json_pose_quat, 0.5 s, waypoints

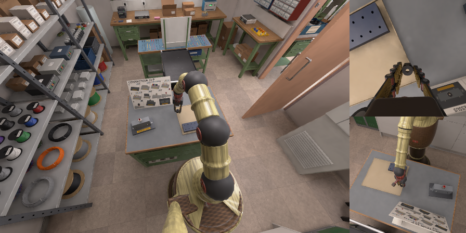R 697 0 79, 0 0 -100, 35 94 0, 34. Base. Camera 49 175 1028, 52 -12 -85, -22 -98 0
{"arm": {"position": [0.697, 0.000, 0.079], "rotation": [0.001, -0.179, -0.984, 0.002], "gripper": 0.034}, "base": [0.000, 0.000, 0.000]}

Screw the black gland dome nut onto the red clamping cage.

{"arm": {"position": [0.662, 0.200, 0.139], "rotation": [0.002, -0.011, -1.000, 0.001], "gripper": 0.025}}
